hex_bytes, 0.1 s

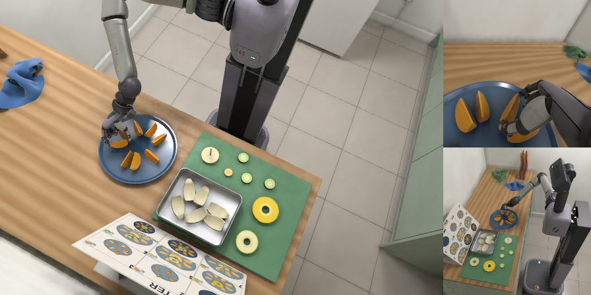R -260 965 459, 24 84 -49, -97 17 -19, 37, tips 13 5 104, 12 73 105, 5 37 57, -8 34 51. Base. Camera 1016, 9 90 42, 100 -10 0

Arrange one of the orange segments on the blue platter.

8278268047D26537D8B8E80A7F48018008008008008017EC8008007F2800800800
